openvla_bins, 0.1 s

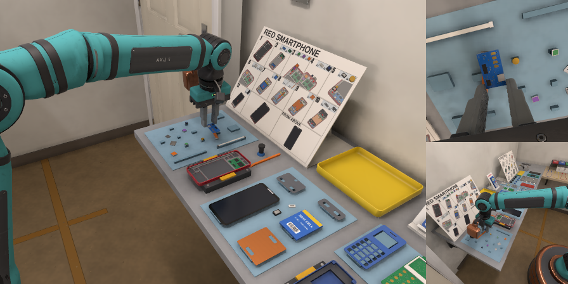R -12 -64 1041, -4 78 63, -86 29 -41, 25. Camera 594, 0 -82 -57

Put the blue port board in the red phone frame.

125 139 112 130 127 129 52
